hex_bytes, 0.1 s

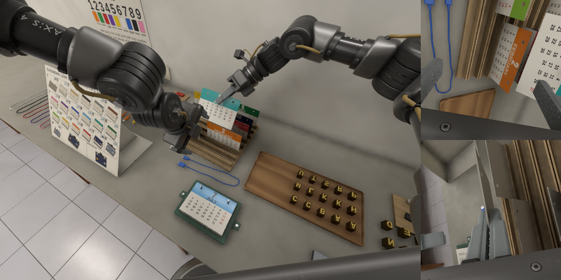R 34 369 494, -71 70 -6, 45 52 72, 1. L -42 394 360, 29 84 46, 43 -55 72, 110. Base. Head -6 50. Camera 584, 0 76 65, 100 0 0

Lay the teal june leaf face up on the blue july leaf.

7F279E860896804874FFF88F8E481A72C80F815000800800800800800
